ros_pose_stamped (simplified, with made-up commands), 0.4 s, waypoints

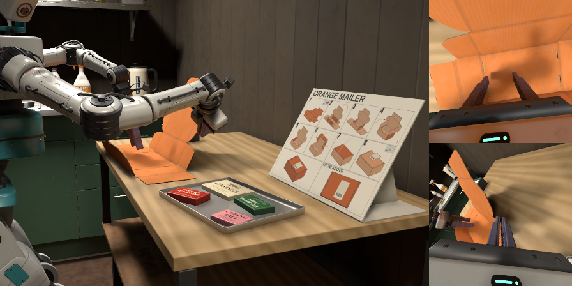R 563 -285 953, 35 75 -56, 32 -66 -68, 6. L 475 39 866, 21 -6 -98, -14 -99 3, 69. Base. Camera -113 -1413 1169, 53 83 -19, 84 -54 0
right_pose: {position: {x: 0.5634, y: -0.2848, z: 0.9528}, orientation: {x: -0.881, y: -0.074, z: -0.235, w: 0.403}}
right_gripper: {position: 0.0059}
left_pose: {position: {x: 0.4755, y: 0.0393, z: 0.8662}, orientation: {x: 0.992, y: -0.068, z: 0.107, w: 0.022}}
left_gripper: {position: 0.0689}
base: {forward: 0.0000, left: 0.0000, turn_left: 0.000}

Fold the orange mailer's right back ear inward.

right_pose: {position: {x: 0.5891, y: -0.2866, z: 0.9058}, orientation: {x: -0.924, y: -0.008, z: -0.118, w: 0.364}}
right_gripper: {position: 0.0000}
left_pose: {position: {x: 0.4755, y: 0.0384, z: 0.8336}, orientation: {x: 0.993, y: -0.039, z: 0.110, w: 0.005}}
